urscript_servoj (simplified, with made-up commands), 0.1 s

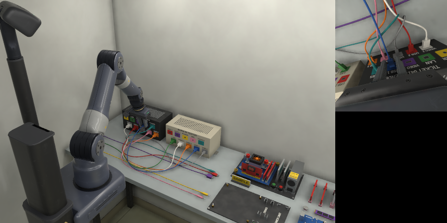R joints -14 49 85 -7 33 20, 581 117 894, 26 0 -97, 1 100 0, 27. Torso joints 543. Base. Camera -653 -841 1825, 74 47 -48, 54 -84 -1
servoj([-0.2473, 0.8476, 1.4770, -0.1182, 0.5685, 0.3461])
rq_move(193)
set_torso([0.543])
set_base([0.000, 0.000, 0.0000])

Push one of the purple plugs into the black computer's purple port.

servoj([-0.2488, 0.8387, 1.4811, -0.1162, 0.5739, 0.3448])
